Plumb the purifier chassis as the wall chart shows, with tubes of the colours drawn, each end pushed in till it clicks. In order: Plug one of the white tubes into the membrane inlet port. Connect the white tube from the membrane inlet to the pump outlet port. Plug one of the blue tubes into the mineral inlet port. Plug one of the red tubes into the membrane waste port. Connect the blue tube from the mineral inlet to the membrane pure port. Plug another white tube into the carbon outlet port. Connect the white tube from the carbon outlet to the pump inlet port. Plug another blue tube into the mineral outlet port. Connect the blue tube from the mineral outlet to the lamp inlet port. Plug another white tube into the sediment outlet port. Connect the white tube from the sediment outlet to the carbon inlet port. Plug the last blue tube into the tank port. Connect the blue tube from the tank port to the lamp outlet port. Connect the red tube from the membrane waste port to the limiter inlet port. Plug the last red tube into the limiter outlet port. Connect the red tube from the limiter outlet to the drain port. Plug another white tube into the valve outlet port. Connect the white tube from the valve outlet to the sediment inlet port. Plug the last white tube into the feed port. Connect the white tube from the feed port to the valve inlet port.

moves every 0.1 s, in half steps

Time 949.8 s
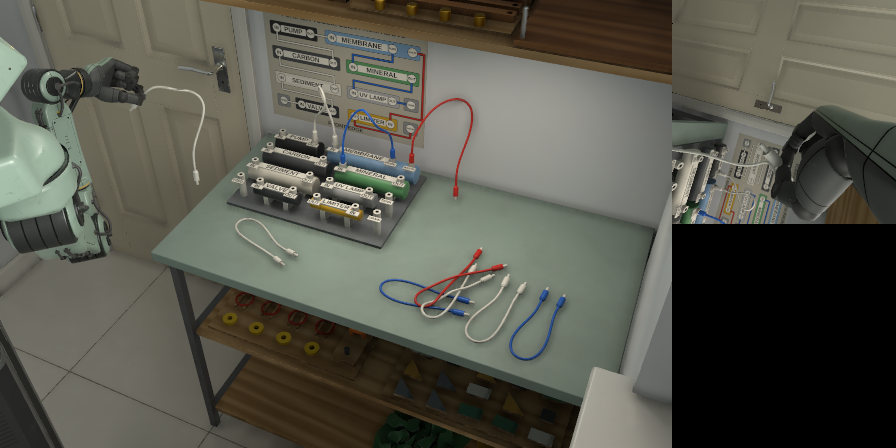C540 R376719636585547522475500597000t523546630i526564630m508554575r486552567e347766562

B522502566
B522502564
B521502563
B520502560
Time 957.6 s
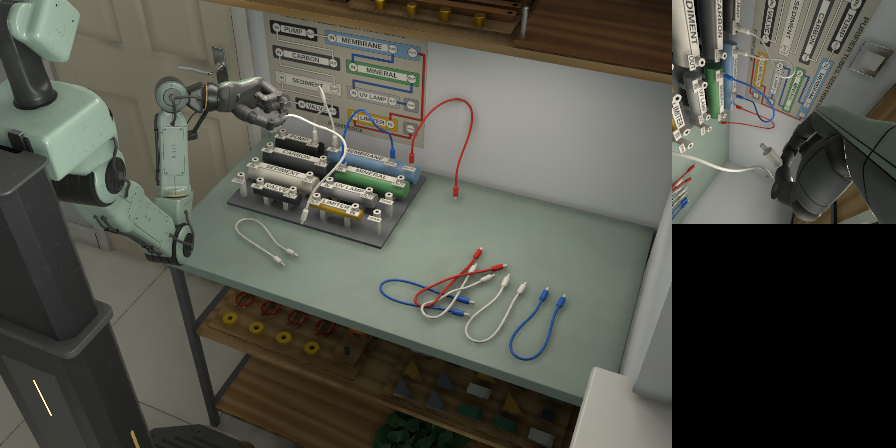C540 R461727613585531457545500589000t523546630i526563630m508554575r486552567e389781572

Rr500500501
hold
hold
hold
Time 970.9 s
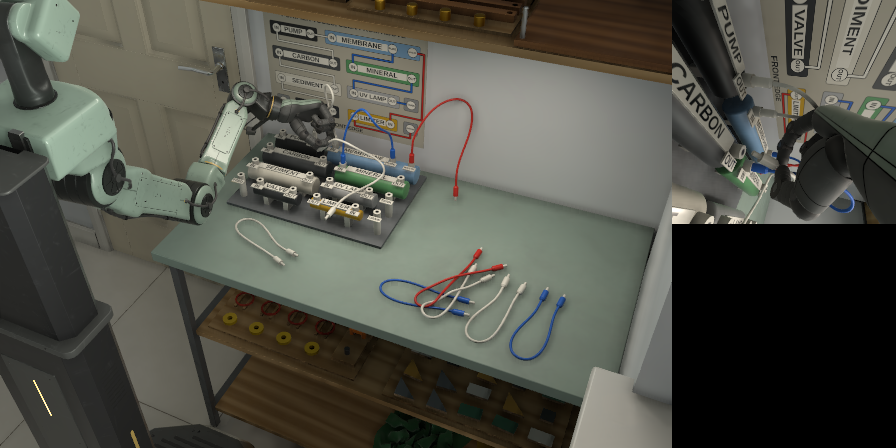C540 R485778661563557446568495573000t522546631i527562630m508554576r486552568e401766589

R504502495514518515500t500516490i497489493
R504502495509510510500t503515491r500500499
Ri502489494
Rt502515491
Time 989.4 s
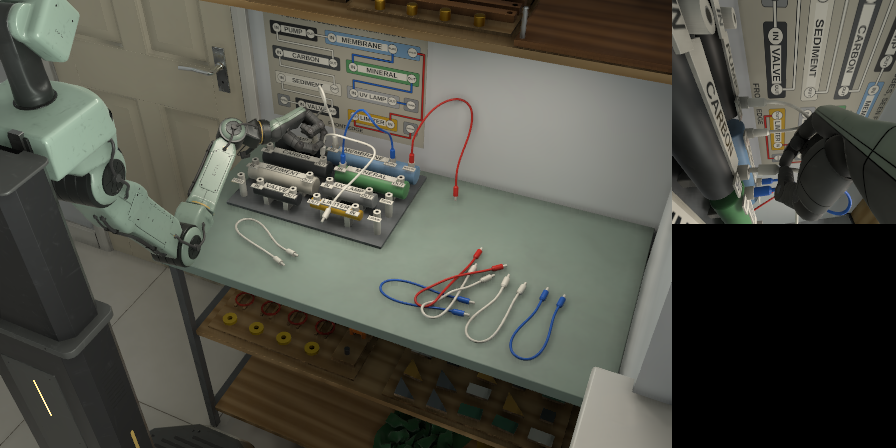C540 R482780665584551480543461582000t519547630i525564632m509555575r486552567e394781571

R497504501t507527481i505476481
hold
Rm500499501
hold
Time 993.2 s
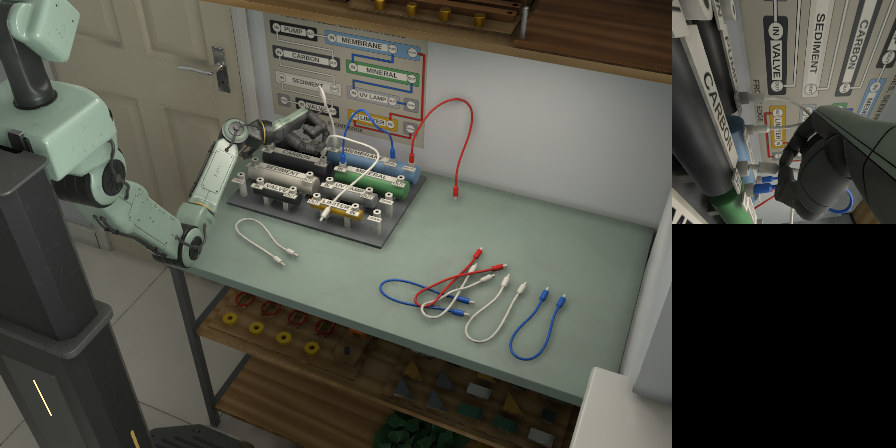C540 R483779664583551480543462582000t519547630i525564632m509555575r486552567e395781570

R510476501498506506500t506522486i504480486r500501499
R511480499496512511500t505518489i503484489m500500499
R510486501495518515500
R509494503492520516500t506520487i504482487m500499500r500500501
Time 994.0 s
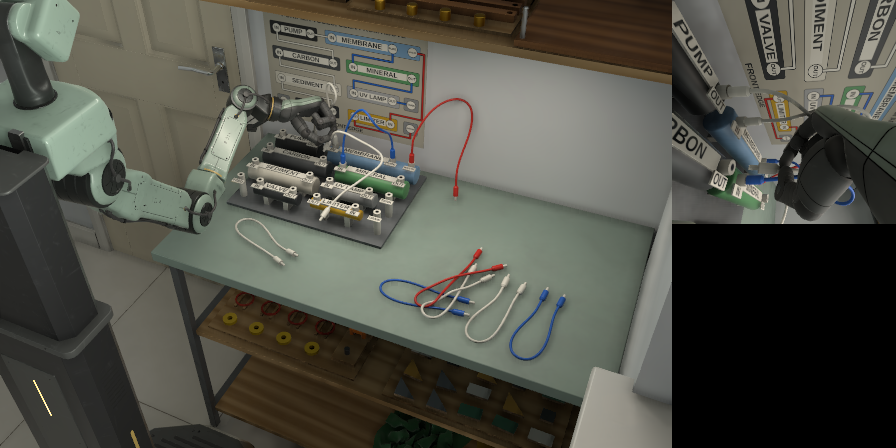C540 R487776663565564458567479571000t519547631i525564632m509554575r486552567e401768587

R504508501497510508500r500499500
R502508501
R500502500499502502500
R500500500499500502500
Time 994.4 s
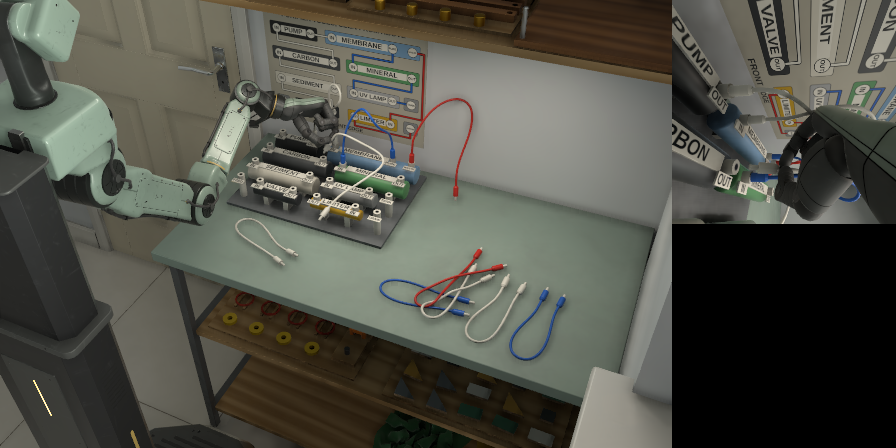C540 R487777663560565454571483568000t519547630i525564632m509554576r486552567e402765589

hold
hold
R504510499499498497500
R507520498498498495500
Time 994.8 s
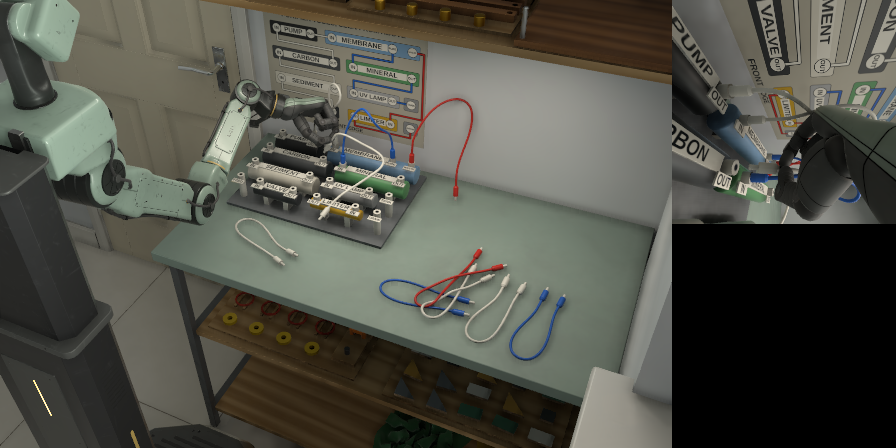C540 R487778663561565454571483569000t519547630i525564632m509554576r486552567e402766589

R505520498
R502512501
R499508502501500498500
R498508499
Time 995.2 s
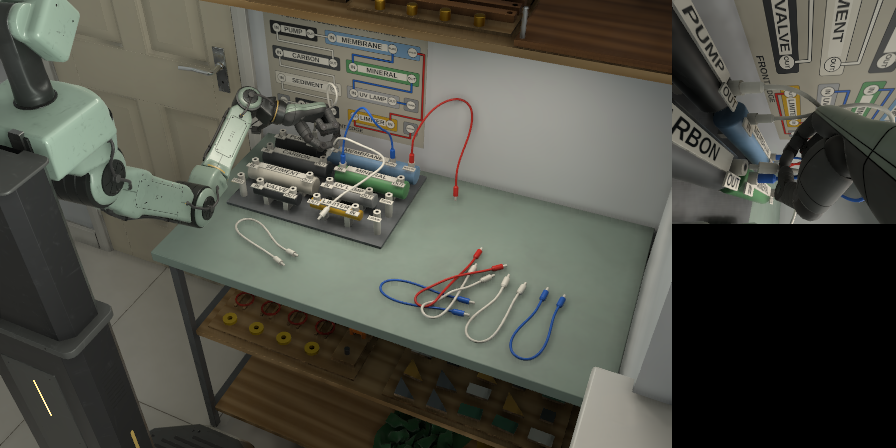C540 R488781663562563454570481569000t519547630i525564632m509554576r486552567e402767588

R498510499
R496514501500498500500
R491512501503490492500
R485510501507480486500
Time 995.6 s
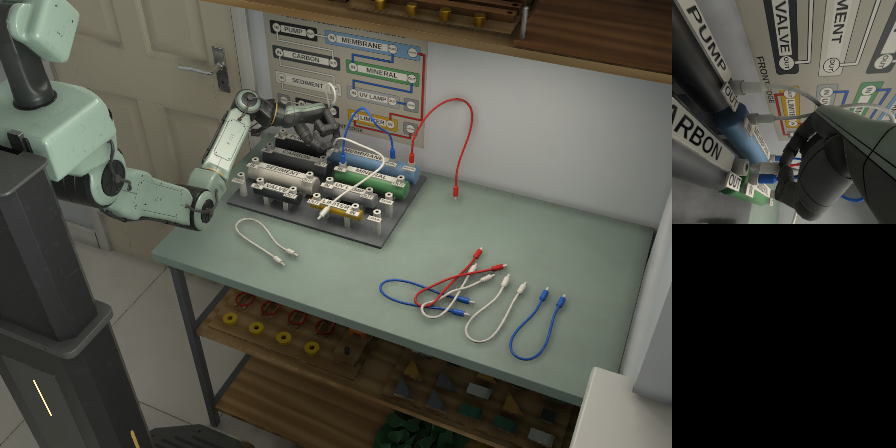C540 R488781663565562457567478571000t519547630i525564632m509554576r486552567e401769586

R483510500508476484500
R484510499508474482500
R484512499508474482500
R484512499508478484500
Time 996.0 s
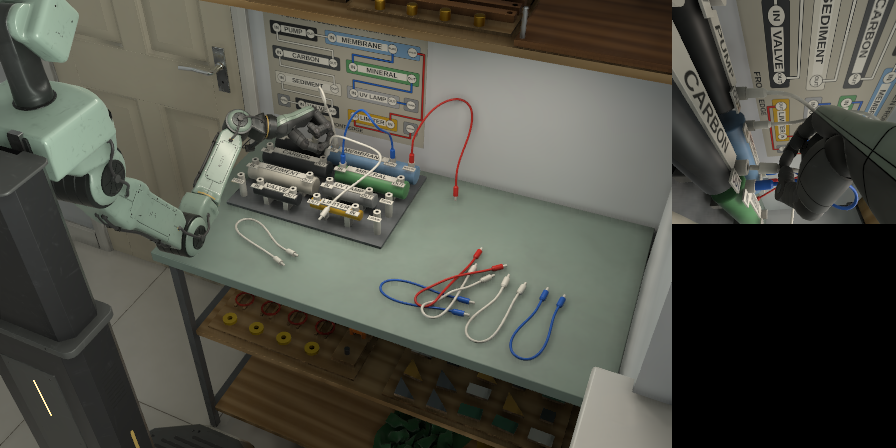C540 R485780663580555475549465580000t519547630i525564632m509554576r486552567e396779574

R485510501506486489500
R485510506
R487510508
R487510506
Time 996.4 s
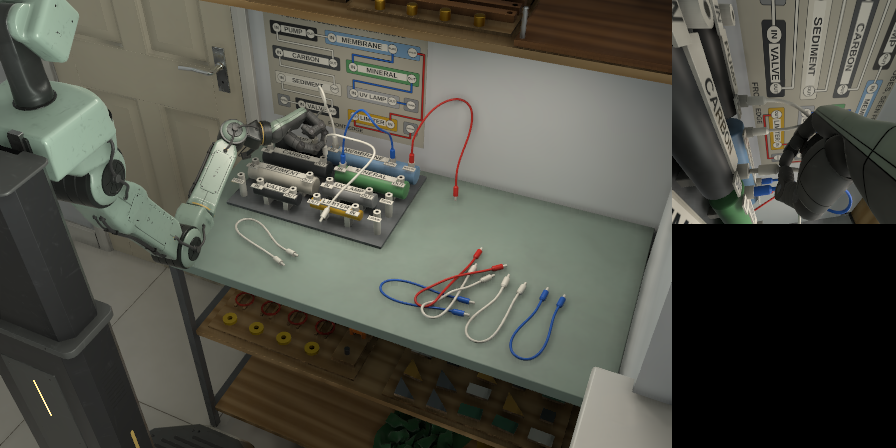C540 R482780664584551481542460581000t519547630i525564632m509554576r486552567e394781570

R492510504
hold
hold
hold
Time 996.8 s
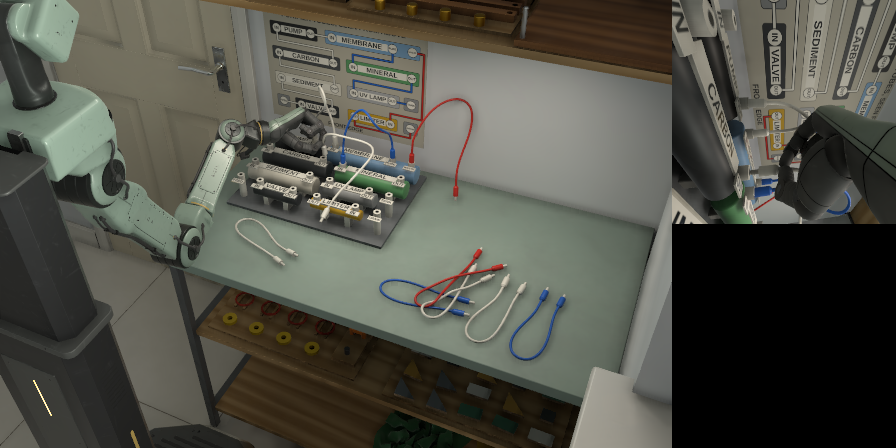C540 R481780665584551481542460581000t519548630i525564632m509554576r486552567e394781570

hold
R499506502
R501504503
R504502501
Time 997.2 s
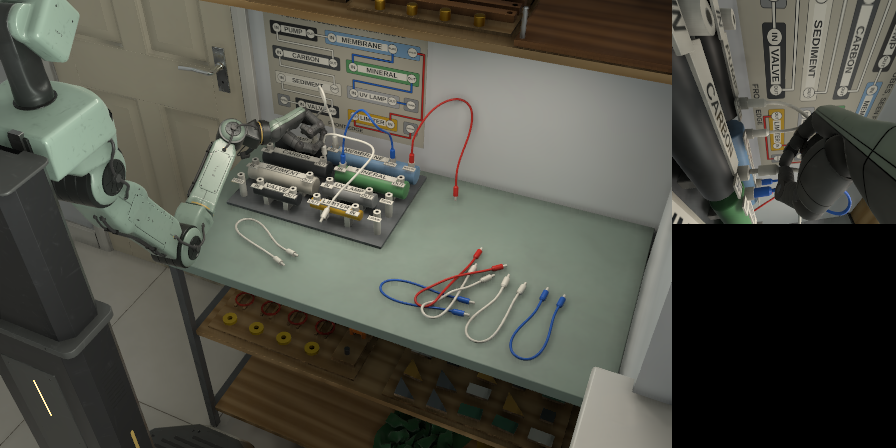C540 R482780665584551481542460581000t519547630i525564632m509554576r486552567e394781570

R506504500
R508500501t507525483i505477483
R506500500t506524484i504479484
Ri505478484
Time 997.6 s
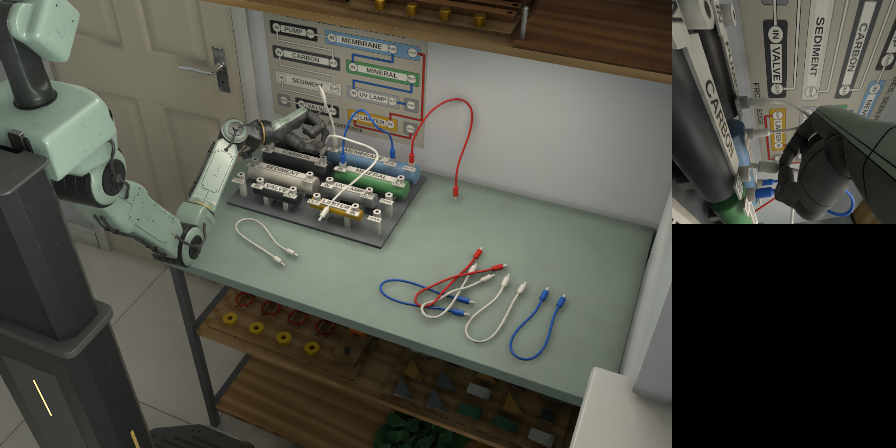C540 R483780665584552481543461581000t519547630i525564632m509554576r486552567e394781571

R498504499t507524483
R496504499
R496504499t506521487i504481487m500501499r500501500
Rt506518489i504484489
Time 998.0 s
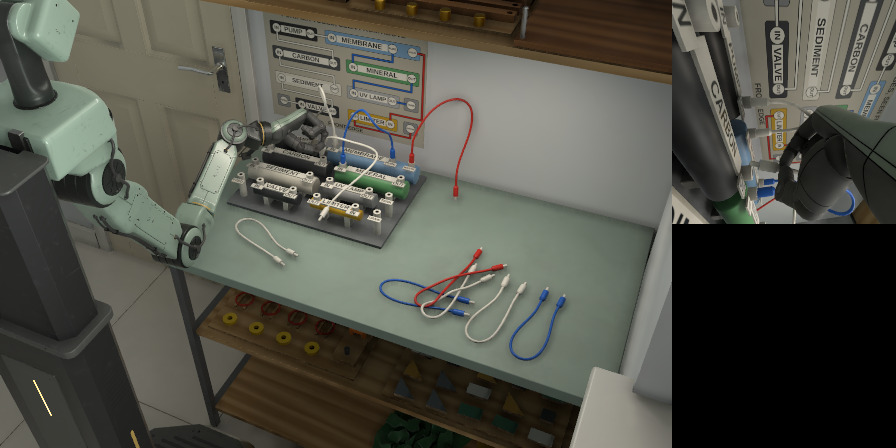C540 R482781665584552481543461581000t519547631i525564632m509554575r486552567e394781570

hold
Rt506519488i504483488
Ri504482488m500499501
R500498500t506520487i504482487r500499500
R502490501t506521487i504481487
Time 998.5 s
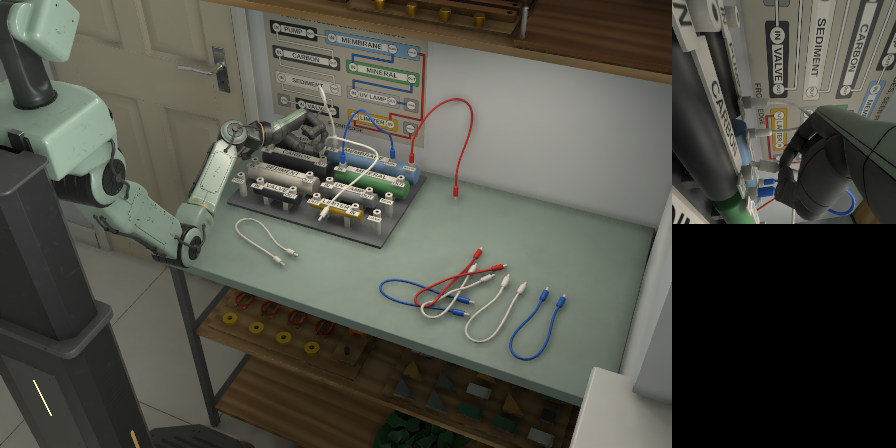C540 R482781665584552481543461581000t519547631i525564632m509554576r486552567e394781570

R503480499t506521486
R507476498497504501500t506522486i504480486
R509478499496508505500
R511486499494514511500t506523485i504480485
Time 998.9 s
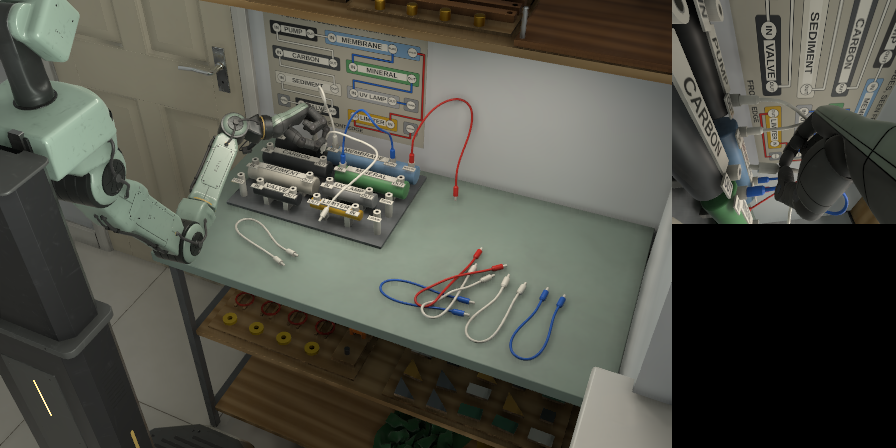C540 R483777664582553478546462581000t519547631i525564632m509554576r486552567e395779573

R511490499493518514500i504479485
R511494499490520516500t507524484i505478484
R509498499490520516500t507526482i505476482
R506500500493520514500t507527481i505476481
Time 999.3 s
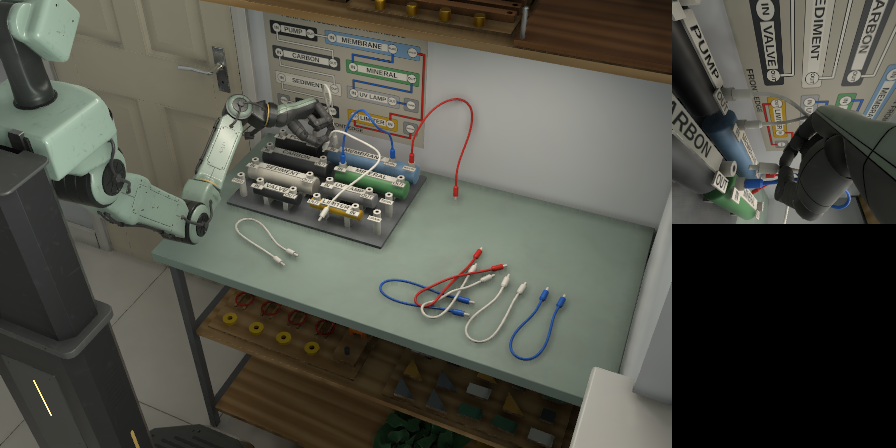C540 R485776664572559463560473575000t519547631i525564632m509554576r486552567e399772582

R506504500494518513500
R506508500494512511500
R504510499497508508500
R500506500499504504500
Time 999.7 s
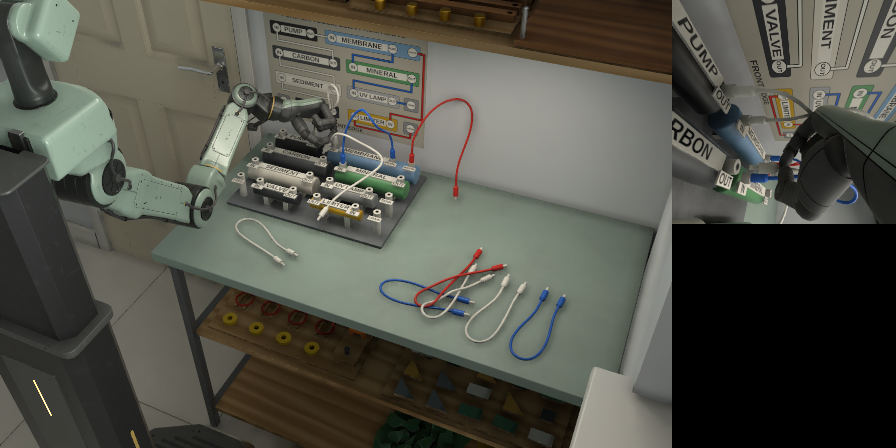C540 R486778663563563454570481569000t519547631i525564632m509554576r486552567e401767588

hold
hold
hold
hold
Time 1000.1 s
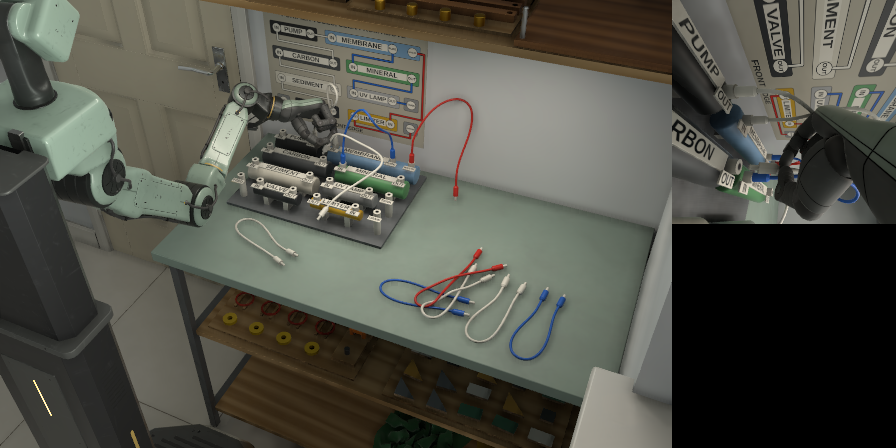C540 R486778663562563454570482569000t519547631i525564632m509554576r486552567e401766589

R504506499501500498500
R504512499
R503514499
R500512500
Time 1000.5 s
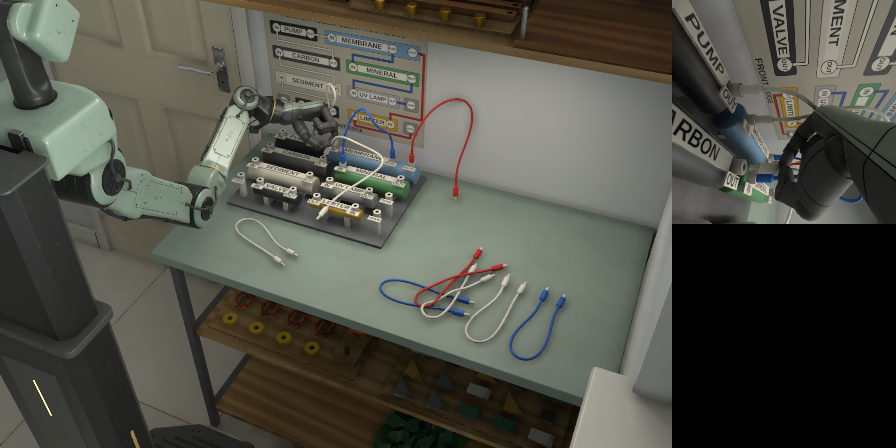C540 R487780663563563454570481569000t519547631i525564632m509554576r486552567e401767588

R500510500
R500508500
R500506500
R500506500501498498500
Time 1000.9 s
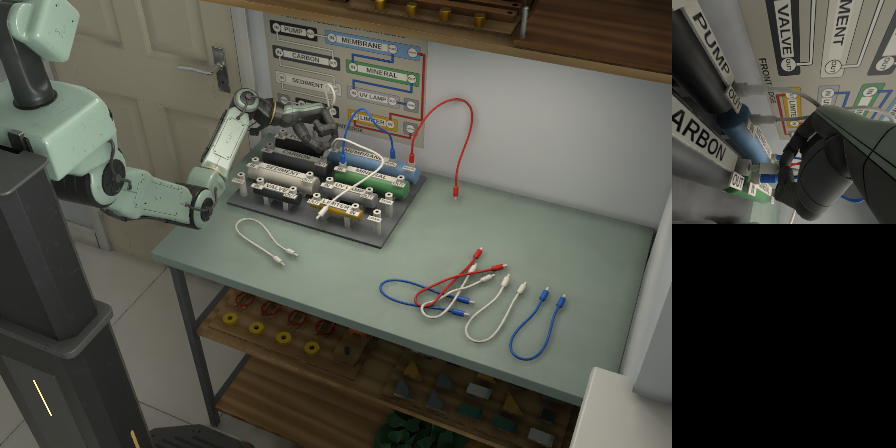C540 R487782663563563454570481569000t519547631i525564632m509554576r486552567e401767588

R496504499505490491500t507525483i505478483
R492500497507480486500t506521486i504481486m500501499r500501499
R491500497508476482500t505517489i503485489m500501498r500501498
R491500497511476480500t505518489i503484489r500501499
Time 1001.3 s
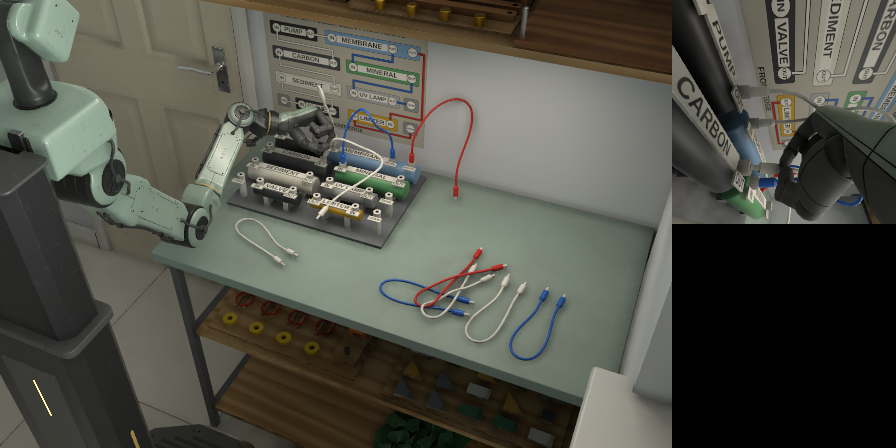C540 R486781663575558468557469577000t519547630i525564632m509555574r486552566e398774580

R491502497511476480500t506520487i504482487m499500500r500500501
R488502498510476482500t506523485i504480485
R487502502506486489500t507525483i505478483
R485502506t507527481i505476481m500500501
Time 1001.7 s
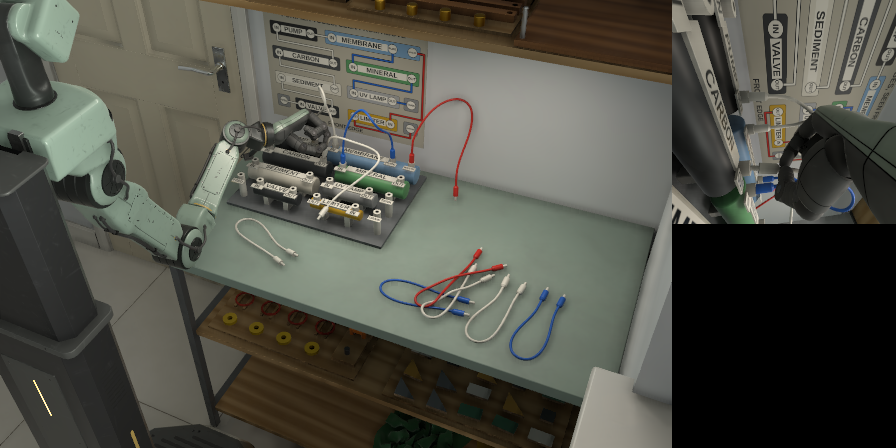C540 R484781664584551481543460581000t519547630i525564632m508555575r486552567e395781570

R487502508
R487502506i506476482
R490502505
R495502502500498500500
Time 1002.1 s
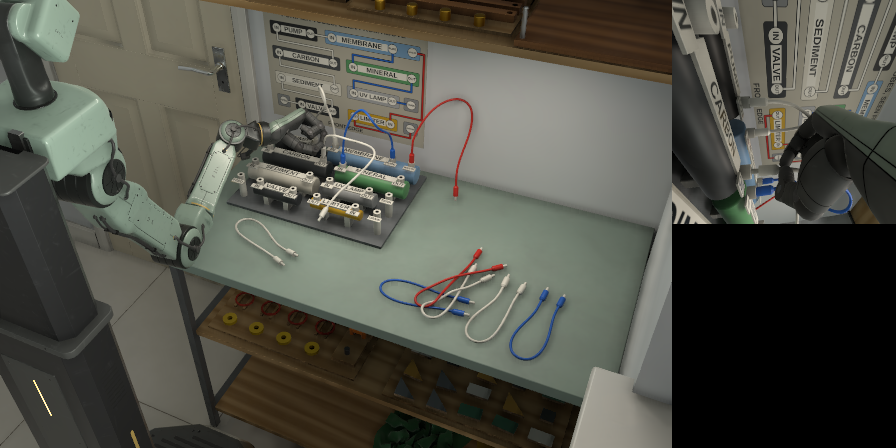C540 R482781665584551481543460581000t519547630i525564632m508555575r486552567e394781570

hold
hold
R498510506
R497516508
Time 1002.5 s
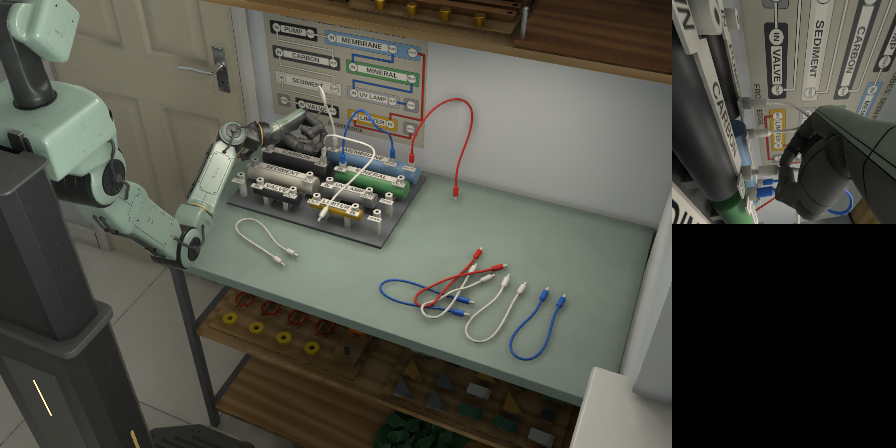C540 R482781665584551482542460581000t519547630i525564632m508555575r486552567e394782570

R496524505
R499528504
R501532503
R503534503
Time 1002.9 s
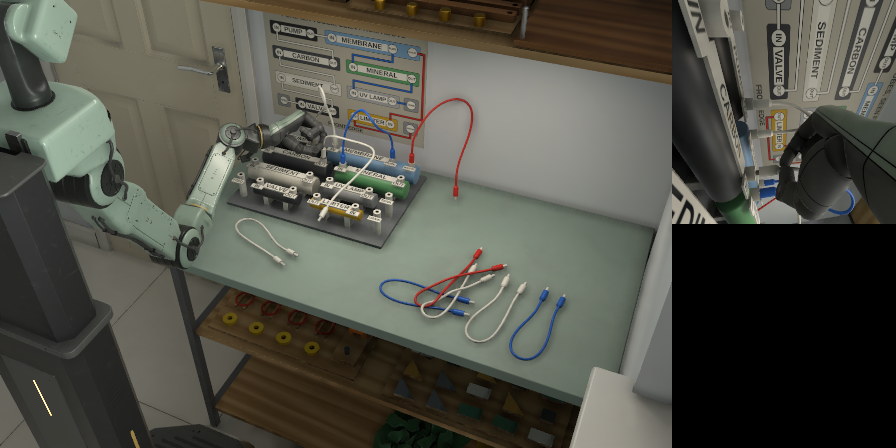C540 R481782665585550482542459581000t518548630i525565632m508555575r486552567e394781570

R501536504t508526482
R499538504
R497538503
R497538503
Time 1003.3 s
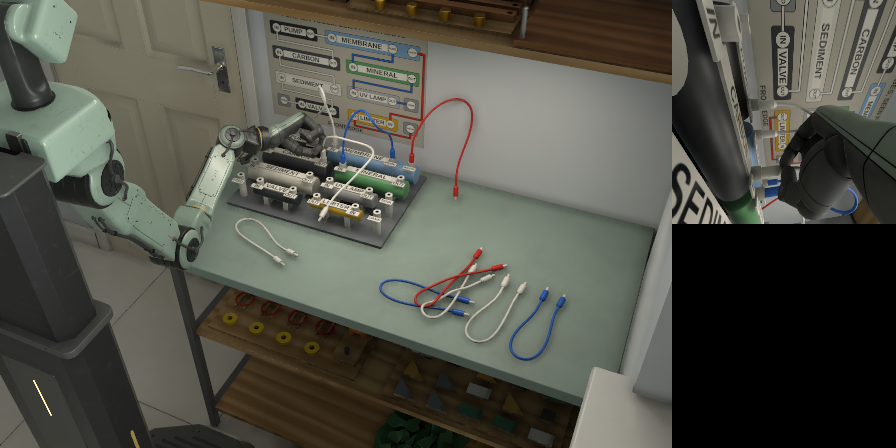C540 R481784665585550482542459581000t516549630i525564632m508555575r486552567e393782570

R501528504t510523484i505477483
R503526503t510521486i505479485m500499501r500499501
R505518504t509518489i504481488m500499502
R505508504t508515491i503484490m500499502r500499502
